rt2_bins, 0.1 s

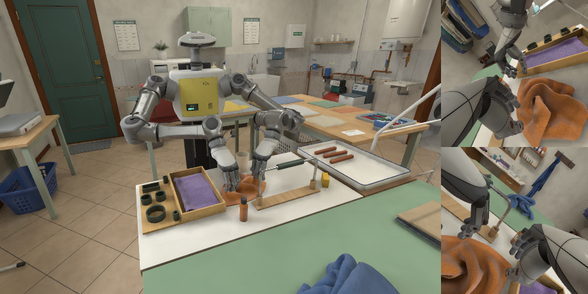R 706 45 872, 4 1 -100, 97 23 4, 26, tips 15 29 134, 25 72 135, 7 72 135, -11 72 132. L 656 178 872, 3 -3 -100, -71 71 -4, 26, tips 15 -29 134, 25 -72 135, 7 -72 135, -11 -72 131. Base. Camera 1399 -105 1344, -90 15 -41, 18 98 -3

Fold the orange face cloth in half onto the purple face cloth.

0 128 128 121 128 128 124 169 128 125 128 128 130 128 128 131 128 128 131 128 128 128 121 128 128 128 171 128 131 128 128 125 128 128 125 128 128 125 128 128 128 128
